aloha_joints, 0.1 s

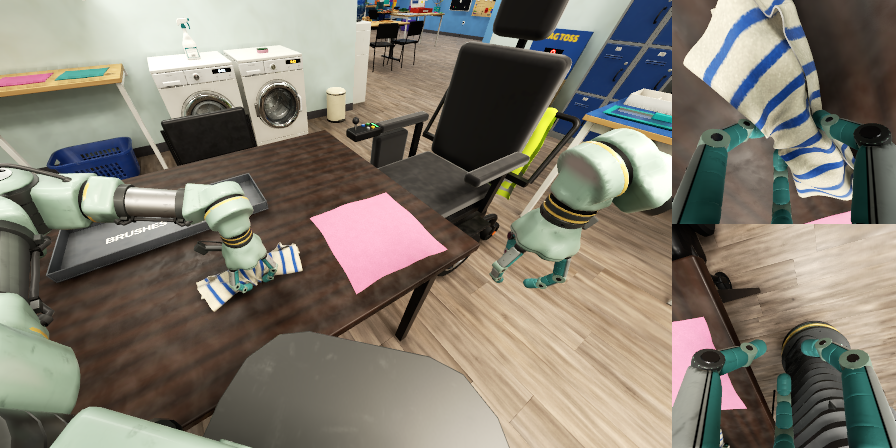R joints 88 53 -78 113 -130 124 17, 449 -271 131, 0 0 -100, -100 1 0, 46, tips 0 -31 146, 27 15 147, -27 15 147. L joints 94 58 -109 124 -127 91 83, 403 287 16, 3 3 -100, 73 68 4, 50, tips 0 44 147, 20 -18 145, -21 -17 145. Torso joints 240. Base. Camera 106 17 535, 70 14 -70, 20 -98 0
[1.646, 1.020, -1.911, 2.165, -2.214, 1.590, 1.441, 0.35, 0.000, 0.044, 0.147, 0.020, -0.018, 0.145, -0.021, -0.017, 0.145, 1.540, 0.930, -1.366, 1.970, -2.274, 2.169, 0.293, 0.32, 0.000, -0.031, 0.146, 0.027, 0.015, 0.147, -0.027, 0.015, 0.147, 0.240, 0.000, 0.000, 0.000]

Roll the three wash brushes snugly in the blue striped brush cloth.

[1.645, 1.022, -1.911, 2.160, -2.209, 1.588, 1.435, 0.25, 0.000, 0.030, 0.144, 0.016, -0.008, 0.142, -0.017, -0.009, 0.142, 1.540, 0.930, -1.366, 1.970, -2.274, 2.169, 0.293, 0.32, 0.000, -0.031, 0.146, 0.027, 0.015, 0.147, -0.026, 0.015, 0.147, 0.240, 0.000, 0.000, 0.000]
